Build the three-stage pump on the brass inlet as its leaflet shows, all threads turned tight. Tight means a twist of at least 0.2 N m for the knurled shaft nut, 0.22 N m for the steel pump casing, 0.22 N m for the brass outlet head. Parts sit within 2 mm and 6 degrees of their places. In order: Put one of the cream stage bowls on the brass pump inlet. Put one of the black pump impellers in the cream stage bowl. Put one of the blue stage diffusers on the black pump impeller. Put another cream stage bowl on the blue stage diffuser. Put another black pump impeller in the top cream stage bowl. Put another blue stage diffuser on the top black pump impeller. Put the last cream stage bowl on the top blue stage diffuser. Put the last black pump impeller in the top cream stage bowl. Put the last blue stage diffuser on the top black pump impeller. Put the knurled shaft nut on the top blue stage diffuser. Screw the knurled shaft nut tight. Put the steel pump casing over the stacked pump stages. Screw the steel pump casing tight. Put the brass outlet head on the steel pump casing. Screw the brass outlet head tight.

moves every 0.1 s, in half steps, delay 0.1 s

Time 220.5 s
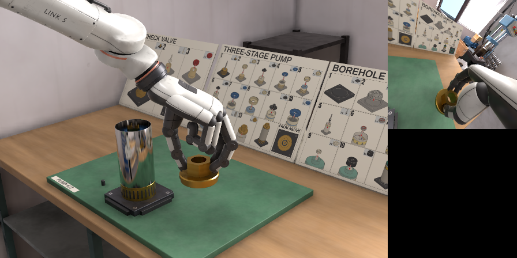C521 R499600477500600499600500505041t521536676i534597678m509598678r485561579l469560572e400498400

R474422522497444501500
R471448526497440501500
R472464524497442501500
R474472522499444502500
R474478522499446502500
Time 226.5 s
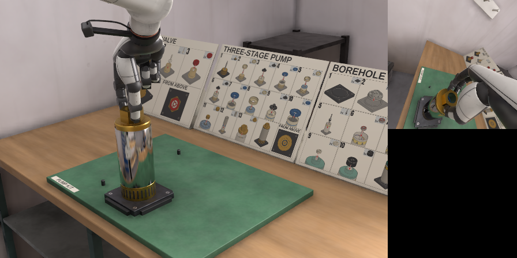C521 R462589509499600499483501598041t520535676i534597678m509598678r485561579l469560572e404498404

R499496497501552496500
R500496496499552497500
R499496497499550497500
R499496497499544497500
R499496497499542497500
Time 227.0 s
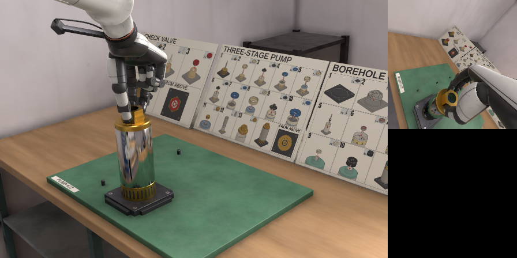C521 R462589509499600499528501596041t520535676i534597678m509598677r485561579l469560572e398497397

R499496497501542498500t504528492
R499496497501540498500
R499496497499542497500
R499496497498544499500
R499496497498544499500
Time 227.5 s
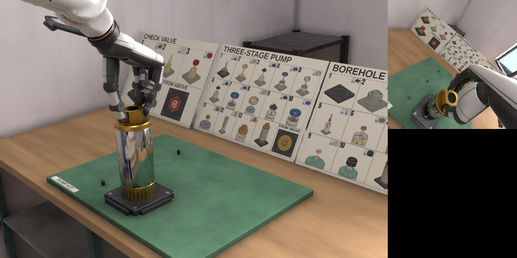C521 R462588509500600500563500578041t521536676i534597678m509598678r485561579l469560572e395497393

R499496497498546499500
R498496499498546499500
R498496499498560499500
R499496497498574499500
R498496499498584499500
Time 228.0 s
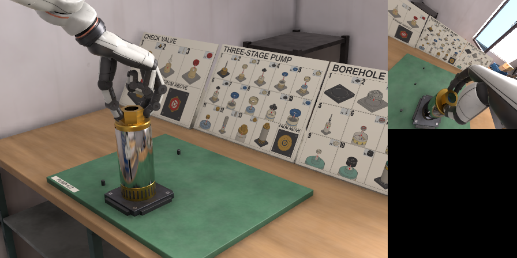C521 R462588509499600501591500541041t521536676i534597678m509598678r485561579l469560572e397497397

R500496500498592499500
R500496500497598501500
R500496500496600500500
R500496500496602500500
R500496500497604501500
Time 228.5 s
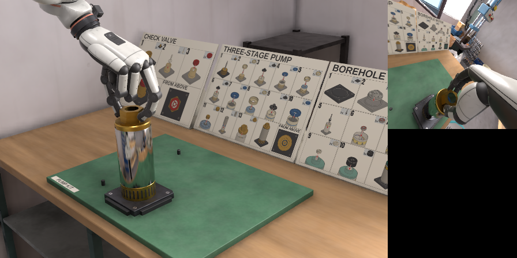C521 R462588509501600501590500456041t521535676i534597678m509598678r485561579l469560572e404501420

R501496498499604502500
R501496498499588502500
R501496498499570502500
R501496498499540502500
R501496498499516502500
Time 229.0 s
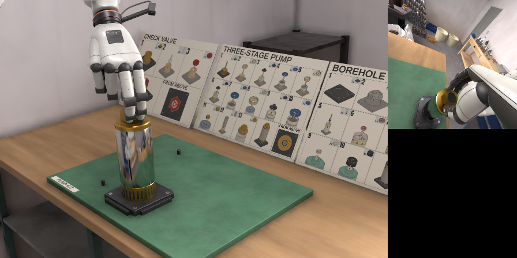C521 R462588509501600500525500403041t521536676i534597678m509598678r485561579l469560572e414512442

R501496498
hold
R501500498t503522495i498488497m500489497
R501500498500498500500t501509498i499495499m500496499
R501498498500494500500t500499500i500501500m500501500
R501500498500482500500t500499500m500501500
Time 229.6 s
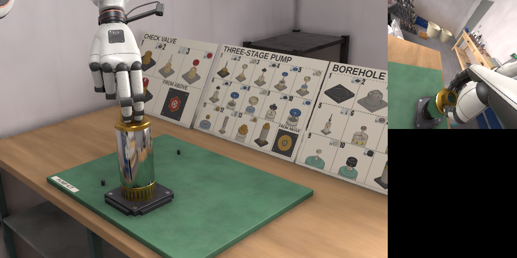C521 R462588509501600499519499402041t521535676i533598678m509598678r485561579l469560572e415514444

R501500498500468500500t500498500i500501500m500501500
R499498497500440500500t500498500i500501500m500502500
R500496496500414500500t500495500i500504500m500505500r500499501l500499501
R498496495503402499500t500493500i500507500m500506500r501497504l501497504
R500496496503400499500t500493500i500505500r501495506l502496506
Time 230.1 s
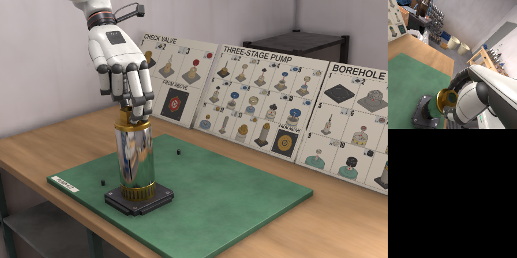C521 R463589509500600499559499420050t522531676i533602678m509602678r485561580l468559572e409508436

R499496497503402499500t500496500r500498508l501499506
R499496497503400499500t500499500m500501500l501499504
R498496495503402499500t500501500r500499504
R500496496503402499500r500500503l500500502
R500496496504416500500r500500503l500500502
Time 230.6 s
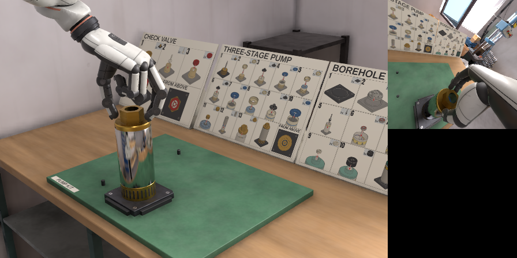C521 R462589509500600498599501511060t521525676i533607678m509607678r486556590l470556580e400498404

R500496496504430500500r500500503l500500502
R500496496504438500500r500500503l501500503
R501496496504444501500
R503496497502454501500
R503498497503458499500
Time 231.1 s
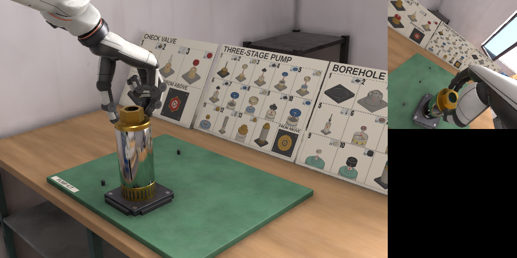C521 R462589509500600499576501565060t521526676i533607678m509607678r486557594l470556584e396497395

R501498496504458501500
R501498496502458501500
R503498497502458501500
R503500499501460503500
R503500499501460503500
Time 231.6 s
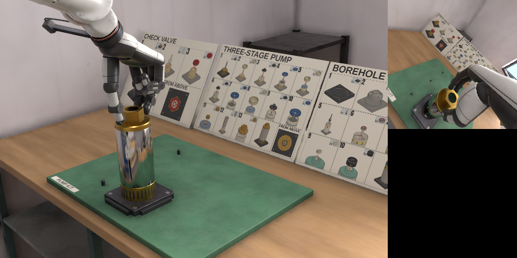C521 R462589509501600499544501590060t521526676i533607678m509607678r486557594l470556584e396497394

R501500498502458501500
R501498498502456501500
R501498498501450503500
R501500498500444504500
R501500498501440503500
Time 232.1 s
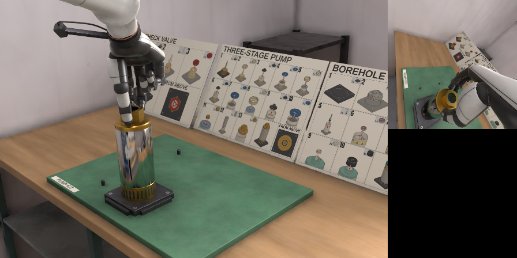C521 R462589509501600499504501600060t521526676i533607678m509607678r486557594l470556584e400498400

R501500498499432502500
R501500498499422504500
R503500499499416504500
R503500499497410503500
R501500498497412503500
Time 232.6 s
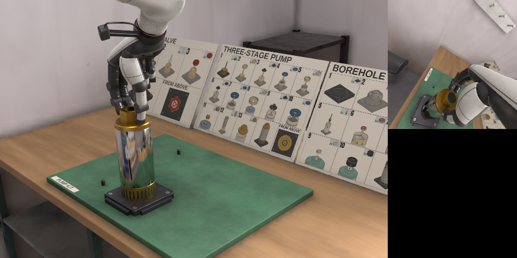C521 R462589509502600501439501579060t521526676i533607678m509607678r486557594l470556584e415501414

R501502498497426503500
R499500497497450503500
R499500497495478502500
hold
hold
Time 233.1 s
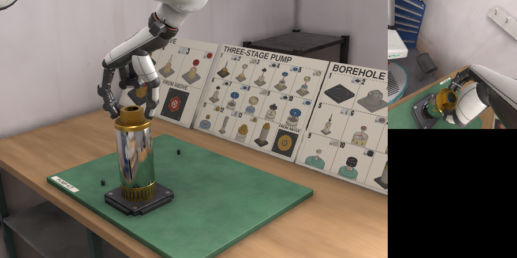C521 R463589509501600500406501534060t521526676i533607678m509607678r486557594l470556584e426508427

R499500497499500502500
hold
Rt500505500i500495500m500495500
Rt500510500i500489500m500489500
R499498497500502500500t500502500i500499500m500499500r500500499
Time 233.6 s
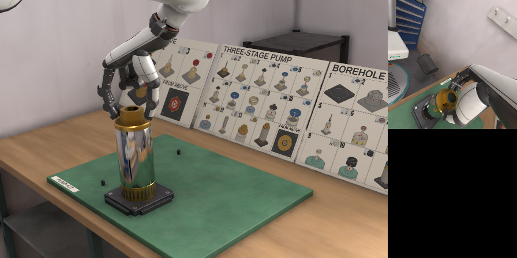C521 R462589509500600499406500533057t521527676i533605678m509606678r486557594l470556584e427509428

Rt500507499i500497499m500497499r500500497l500500498
R501498496500502500500t501510498i499496499m500496498r500500496l500500496
R501498496500506500500t501515498i499492499m500492498r500500496l501501496
R499498497500518500500t501512498r500500496l501501496
R499498497500536500500t501512498i500493499m500492498r500500496l501501497
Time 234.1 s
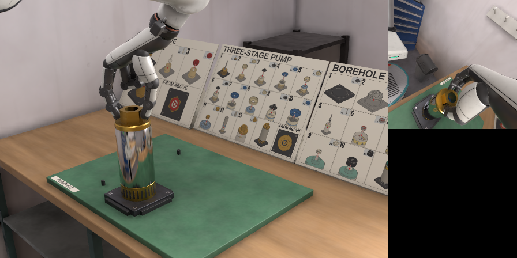C521 R463589509500600499407500536043t521536676i533599678m509600677r486557590l470556581e426508427

R499498497500558500500r500501496l500501497
R499498497501580498500r500501496l500501497
R497498497503592499500t501513497r500501496l500501497
R497498497503586497500
R499498497503580497500t502514497r499501497l500501497
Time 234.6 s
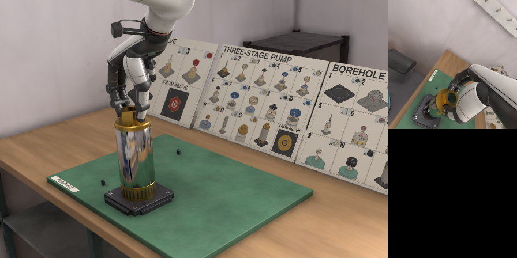C521 R462589509499600498443501582042t521535676i534597678m509599677r486558584l470558575e415501414

R499498497503572497500
R497496497503562497500r499502498
R497498497501554496500
R497498497501552498500
R499498497501550498500t503514497m499493498r500502499
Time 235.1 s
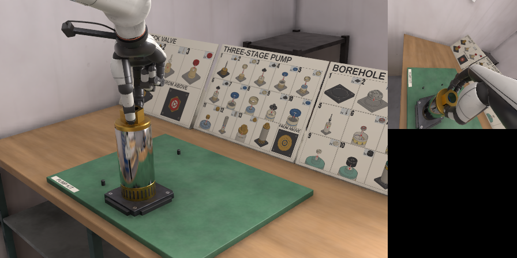C521 R462589509499600499505501600042t520535676i534597678m509599677r486560580l469559573e401498401

R499498497501546498500
R496498499500544496500
R496498499499542497500
R498498499501542498500
R498498499501542498500
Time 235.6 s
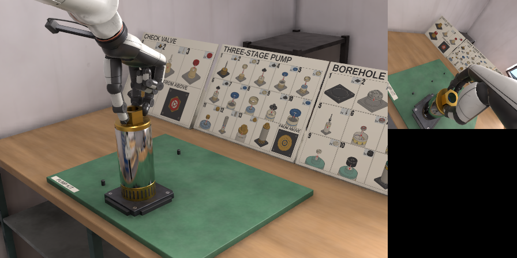C521 R462589509499600500547501588042t521535676i534598678m509599677r486561580l469559572e396497395

R498498499499542497500
R498498499498544499500
R498498499498546499500
R498498499498546499500
R498498499498556499500
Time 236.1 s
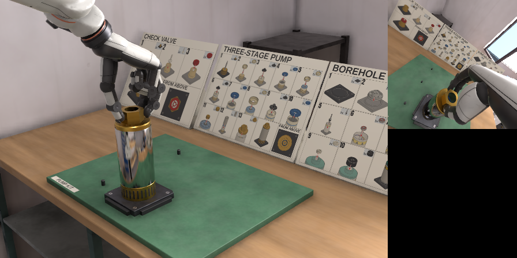C521 R462589509499600500581500558042t521535676i534598678m509599678r486561580l469559572e397497395

R498498499498572499500
R498498499498582499500
R499498502496590499500
R499498502496594500500
R500498500496598500500
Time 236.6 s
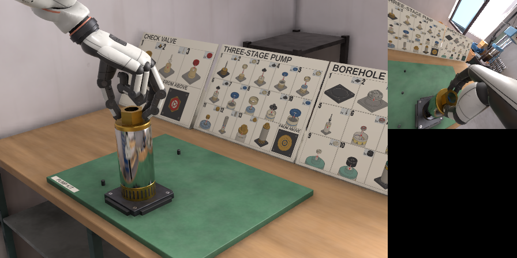C521 R462589509500600501600500497042t521535676i534598678m509599678r486561580l469559572e401498408

R500498500497602501500
R500498500497602501500
R502498501497602501500
R502498501497590501500
R501498498499578504500t504513497
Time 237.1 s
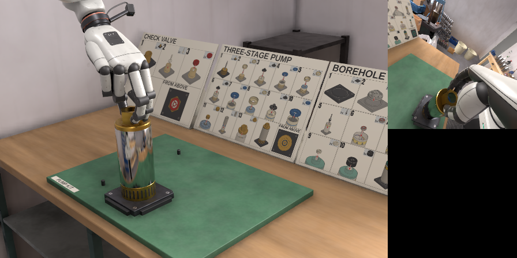C521 R462589509501600501555500417042t521535676i534598678m509600678r486561580l469559572e409508436

R501498498499552502500
R501498498499520502500
hold
hold
Rt501509499i499495499m500495499
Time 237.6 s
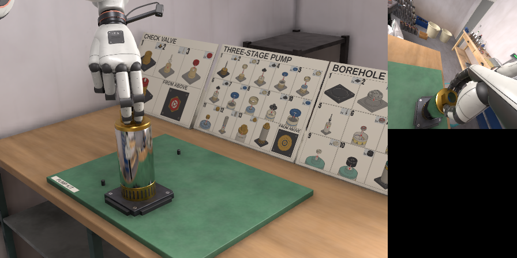C521 R462589509501600499519499402042t522536676i534598678m509599678r486561580l469559572e415514444

R501498498500494500500t500503500i500498500m500498500
R501498498500482500500t500499500i500501500m500501500
R501498498502464501500t500499500i500501500m500501500
R501498498502436501500t500498500i500502500m500502500
R500496496500414500500t500497500i500501500m500503500
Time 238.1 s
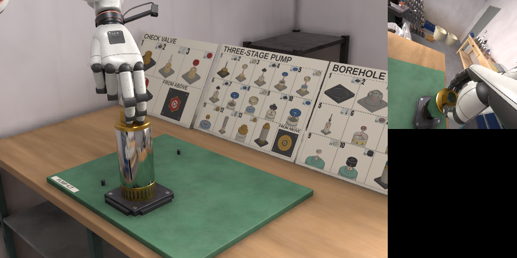C521 R463589509500600499533499406045t522534676i534601678m509601678r486561580l469559572e413512442

R498494495501404498500t500493500i500506500m500506500r500499502l500499502
R499496497503402499500t499493500i500505500m500504500r500496505l501497504
R499496497503398499500t498494500r500497509l501497507
R498496495503398499500t499498500r500500506l501499504
R498494495504402500500t500501500r500500504l500500503
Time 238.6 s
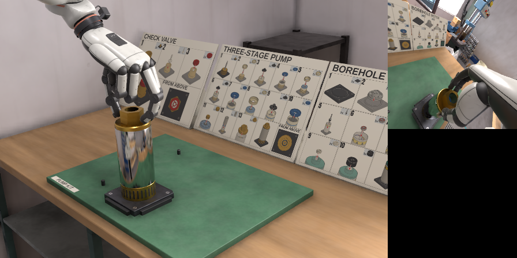C521 R462589509499600499597500477060t522525676i534606678m509606678r486558587l469556578e402499413

R500496496504404500500r500500503l500500502
R500494496504416500500t500501500r500500503l500500502
R500496496504432500500r500500503l501500502
R501496496504440500500r500500503l501500502
R501498496504446500500r500499502l501500502
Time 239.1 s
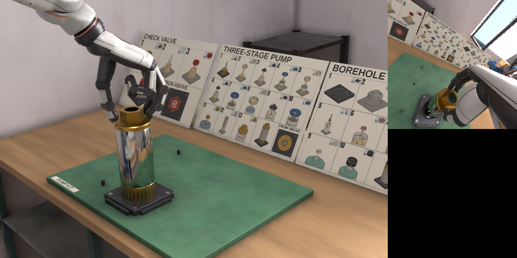C521 R462589509499600498588501548059t522526676i534606678m509606678r486558591l469556581e398497397

R501496496504454500500l500500502
R501498496502458501500r500499501
R503496497502460501500l500499501
R503498499502458501500
R501498498502458501500
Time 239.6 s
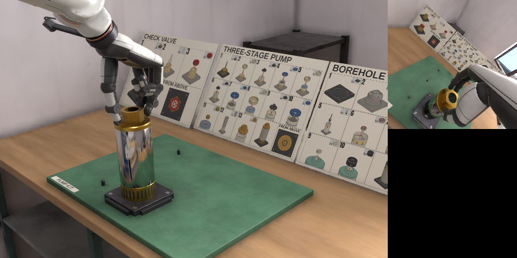C521 R462589509500600499558501582059t522526676i534606678m509606678r486557594l469556584e396497394

R501498498502458501500
R501498496501458503500
R501498496501458503500
R503498499501456503500
R500498500501450503500
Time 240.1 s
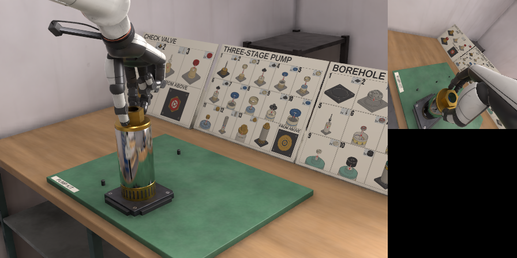C521 R462589509501600499521501598059t522526676i534606678m509606678r486557594l469555584e398497398

R500500500501442503500
R501500498501440503500
R501500498501432503500
R501498498499422502500
R503500499499414504500
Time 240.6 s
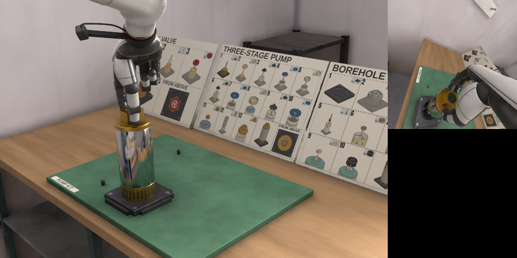C521 R462589509501600500466501594059t522526676i534606678m509606678r486557594l469555584e408499407

R501500498499410504500
R501500498497416503500
R498500499497428503500
R498500499497452503500
R501500498497478503500
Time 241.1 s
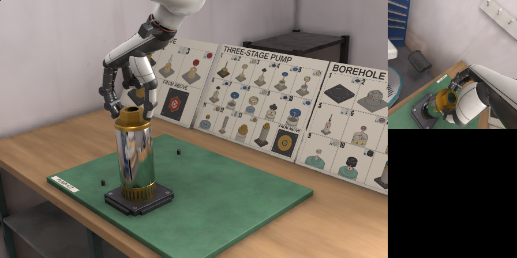C521 R462589509501600501409501542059t522526676i534606678m509606678r486557594l469555584e424507425

R499498497
hold
hold
Rt500505500i500494500m500494500
Rt500511500m500490500
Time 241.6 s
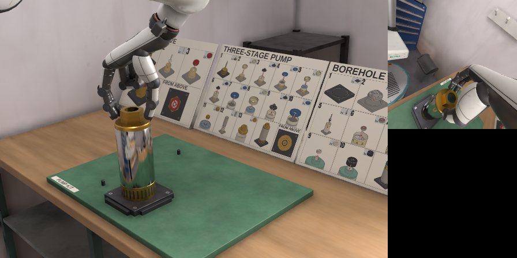C521 R462589509500600500406500533058t522527676i534606678m509606678r486557594l469555584e427509428

R499498497500502500500i500494500m500495500
Rt500503500i500494500
R501498496500506500500i500498499m500497499
R501498498500512500500t500507498i499497499m500494498r500501497l501501497
R499498497500528500500t501513497i499495498m500491497r500500496l501501496
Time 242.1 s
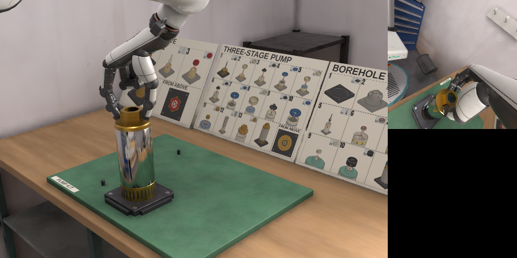C521 R462589509500600499407500536045t521533677i534598678m509600678r486557594l469555584e426509427

R499498497500548500500t501513497i499494499r500500496
R500498496501570498500t502513498i500494499m500491498r500500496l501501496
R498498495501586498500t502513497r500500496
R498498495501588498500r500500496l501501497
R498498495503582497500t503514497i499495499r500501496l500501497
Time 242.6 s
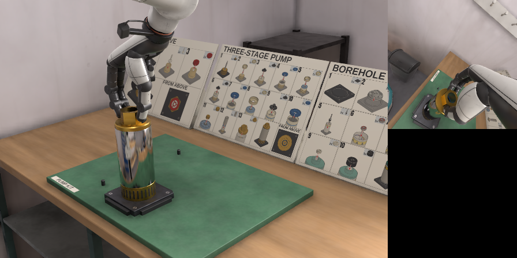C521 R462589509499600498437502578042t520535676i534597678m509599678r486557588l470557578e417502416

R497498497503576497500
R497496497503568497500r499501496l500501497
R497498497501558496500
R497498497500552496500r499501497l500501498
R497498497501552498500
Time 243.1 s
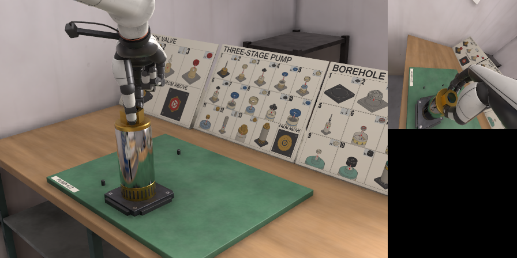C521 R463589509499600499500501600042t521534676i534597678m509598678r486558582l470558574e402498402

R497498497501550498500r500502498l500501499
R494498498499544497500
R496498499499542497500
R496498499501542498500t504514497r500502499
R496498499499542497500
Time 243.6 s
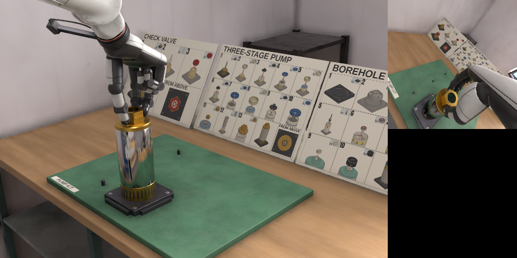C521 R463589509499600499548501588042t521535676i534597678m509599678r486560580l469560572e396497394

R496498499498542499500
R496498499498544499500
R496498500498546499500
R496498500498546499500
R496498500498548499500
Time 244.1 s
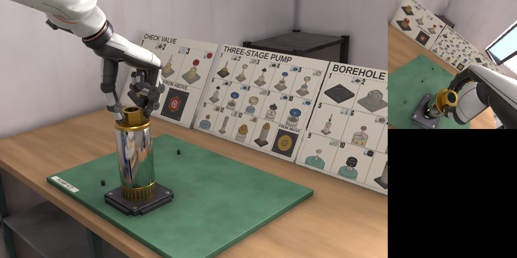C521 R462589509499600500577501564042t521535676i534597678m509599678r486561579l469560572e396497394

R497498501498564499500
R497498501498578499500
R497498501498586499500
R499498502496596499500
R499498504496598500500
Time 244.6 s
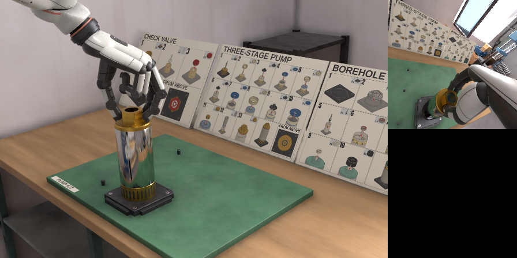C521 R462589509500600501600500505042t521535676i534597678m509599678r486561579l469560572e400498406

R499498504497600501500
R499498502497600501500
R501498503497602501500
R501498503497598501500
R502498501499584502500
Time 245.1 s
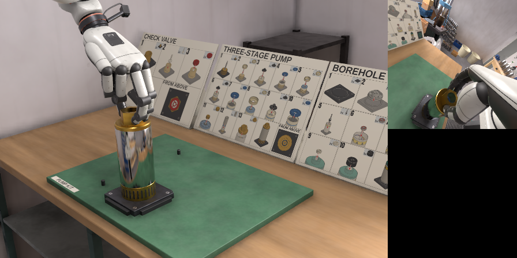C521 R462589509501600500562499421042t521535676i534597678m509599678r486561579l469560572e408507434

R502498501499562502500
R502498501499532502500m499490497
hold
hold
R499498497500500500500
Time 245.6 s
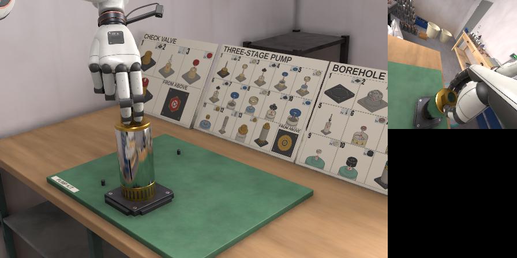C521 R462589509501600499519499402041t522536676i534598678m508599678r486561579l469560572e415514445

hold
hold
hold
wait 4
R501498498500498500500t502511498i499495499m500492497
R503498499502494501500t501504500i500498500m500497499
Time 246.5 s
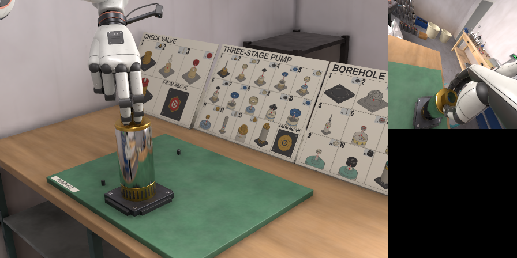C521 R462589509501600498519498402041t522535676i534598678m508599678r486561579l469560572e415514445

R503498499502482501500t500499500i500501500m500501500
R503498499502466501500i500501500m500501500
R503498499500438500500t500498500i500502500m500502500
R501498498500412500500t500498500i500502500m500502500
R499496497502402501500t500495500i500504500m500504500r500500501l500500501
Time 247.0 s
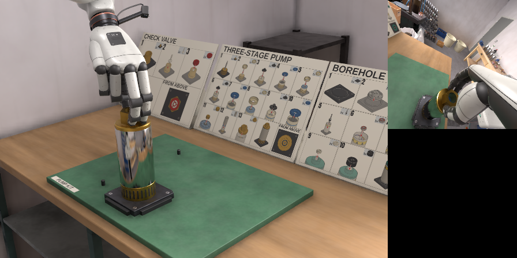C521 R463590509500600499554499416047t522533676i534601678m508601678r486561579l469560572e411510440

R498494495503402499500t500494500i500505500m501506500r500499502l500500504
R498494495503400499500t499494501r500497509l501497507
R498494495503400499500m501502500r500498505l502495506
R500496496503402499500t499499500m500500499r500496506l501497506
R500496496504404501500r500497505l501498504
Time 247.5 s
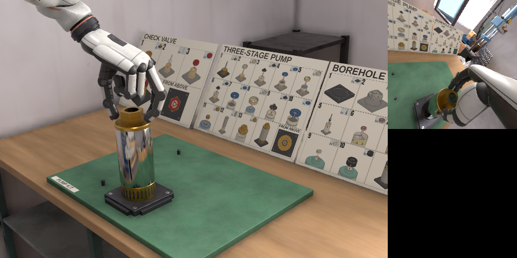C521 R462590509500600498600500494060t522525677i534606678m509607679r486558586l470556580e402499414

R500496496504416501500l500500503
R500494496504432500500r500500503l500500502
R499496497504438500500r500501502l500501502
R501496496504446500500
R503496497504452500500r500501502
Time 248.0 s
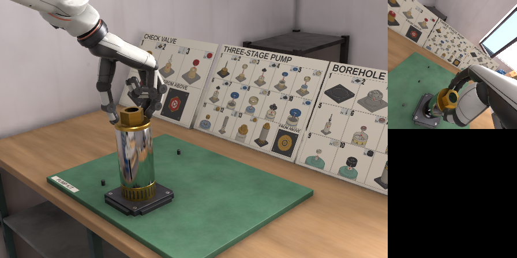C521 R462590509500600498579501561059t521526677i534606678m509607678r486556592l469555584e397497396

R503498497504456501500
R503498497502458501500
R501498496502458501500
R501496498502460501500
R503496499502460501500
